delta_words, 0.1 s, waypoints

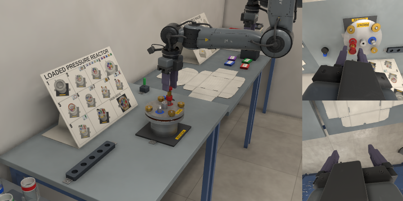R 480 411 1593, 0 100 0, 47 0 88, 94. L 77 505 1192, 0 100 0, -70 0 -72, 34. Base. Camera 1510, 0 43 90, 100 -1 0

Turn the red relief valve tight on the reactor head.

R right 0 L down 5 near 1 tipaway 0 close 34 B500500500
